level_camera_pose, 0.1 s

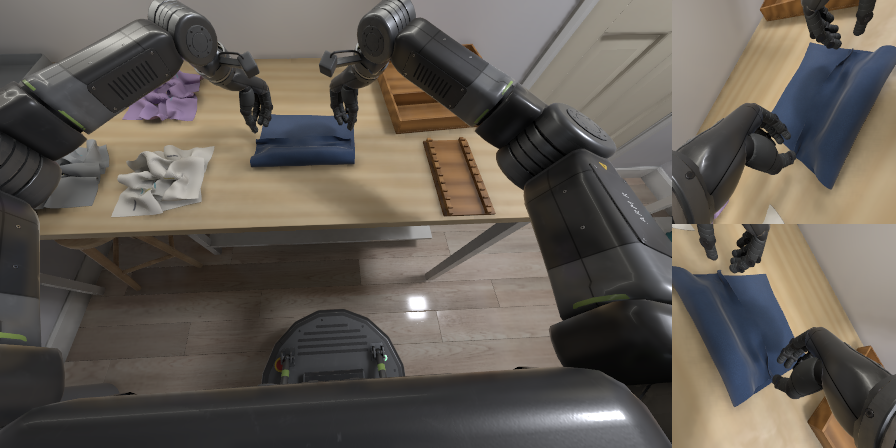R 29 408 480, 9 98 -18, -55 20 81, 18, tips 15 30 124, 21 63 125, 4 63 125, -13 63 122, -28 66 109. L -183 408 471, -7 98 -19, -46 -20 -87, 19, tips 15 -30 125, 21 -64 125, 4 -63 125, -13 -63 122, -28 -66 109. Base. Head -3 54. Camera 474, 1 90 44, 100 -1 0
R507602370509598482445520581018t500500500i500500500m500500500r500500500l500500500 L454602368493598481454480413019t500500500i500500500m500500500r500500500l500500500 B500500500 E500500

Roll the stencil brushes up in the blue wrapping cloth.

R507601370508599486433516572018t500499500 L455601368493599486441484421019t500500499i500501500m500501500
